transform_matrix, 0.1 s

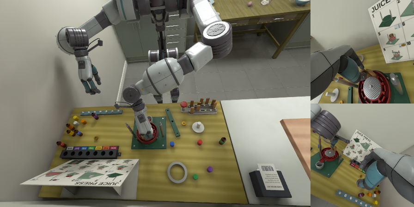R 540 -351 347, 1 0 -100, 100 0 1, 41, tips 21 27 153, 34 89 154, 9 88 155. L 753 -93 162, 5 4 -100, -91 -41 -6, 5, tips 22 -40 153, 24 -76 155, 9 -54 92. Base. Camera 1045 54 899, -55 -12 -82, -2 99 -13
right matrix: 0.001 1.000 0.007 0.540 1.000 -0.001 0.002 -0.351 0.002 0.007 -1.000 0.347; gripper: 0.041; thumb: 0.021 0.027 0.153; index: 0.034 0.089 0.154; middle: 0.009 0.088 0.155
left matrix: 0.415 -0.909 0.051 0.753 -0.910 -0.413 0.040 -0.093 -0.015 -0.063 -0.998 0.162; gripper: 0.005; thumb: 0.022 -0.040 0.153; index: 0.024 -0.076 0.155; middle: 0.009 -0.054 0.092
base: 0.000 0.000 0.000

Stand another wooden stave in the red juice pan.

right thumb: 0.021 0.028 0.153; index: 0.033 0.089 0.155; middle: 0.009 0.089 0.155
left matrix: 0.415 -0.909 0.051 0.753 -0.910 -0.413 0.040 -0.093 -0.015 -0.063 -0.998 0.171; gripper: 0.007; thumb: 0.022 -0.038 0.153; index: 0.024 -0.078 0.155; middle: 0.009 -0.054 0.093
